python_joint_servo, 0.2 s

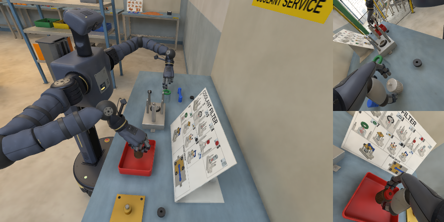R joints 97 91 -88 136 68 -72 52, 421 -342 934, 0 0 -100, 100 -6 0, 33, tips 15 22 124, 24 69 125, 6 70 125, -10 43 56, -22 42 51. L joints 109 71 -111 106 127 -65 -61, 449 270 913, 0 0 -100, -6 100 0, 52, tips 15 -13 124, 24 -80 125, 6 -80 125, -10 -40 66, -21 -39 60. Torso joints 592. Base. Camera 572 -768 1497, -7 78 -62, 99 14 6
right.servo_j([1.691, 1.587, -1.539, 2.370, 1.183, -1.254, 0.899])
right.gripper.move(0.033)
right.move_thumb(0.015, 0.022, 0.124)
right.move_index(0.024, 0.069, 0.125)
right.move_middle(0.006, 0.070, 0.125)
right.move_ring(-0.010, 0.043, 0.056)
right.move_little(-0.022, 0.042, 0.051)
left.servo_j([1.908, 1.242, -1.929, 1.857, 2.217, -1.140, -1.056])
left.gripper.move(0.052)
left.move_thumb(0.015, -0.013, 0.124)
left.move_index(0.024, -0.080, 0.125)
left.move_middle(0.006, -0.080, 0.125)
left.move_ring(-0.010, -0.040, 0.066)
left.move_little(-0.021, -0.039, 0.060)
torso.move(0.592)
base.move(0.000, 0.000, 0.000)

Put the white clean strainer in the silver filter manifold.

right.servo_j([1.642, 1.596, -1.572, 2.382, 1.115, -1.202, 0.928])
right.gripper.move(0.018)
right.move_thumb(0.017, 0.039, 0.120)
right.move_index(0.023, 0.060, 0.123)
right.move_middle(0.006, 0.063, 0.123)
right.move_ring(-0.010, 0.042, 0.056)
right.move_little(-0.021, 0.042, 0.051)
left.servo_j([1.883, 1.242, -1.933, 1.857, 2.206, -1.117, -1.071])
left.gripper.move(0.043)
left.move_thumb(0.015, -0.019, 0.124)
left.move_index(0.024, -0.076, 0.125)
left.move_middle(0.006, -0.076, 0.125)
left.move_little(-0.021, -0.039, 0.059)
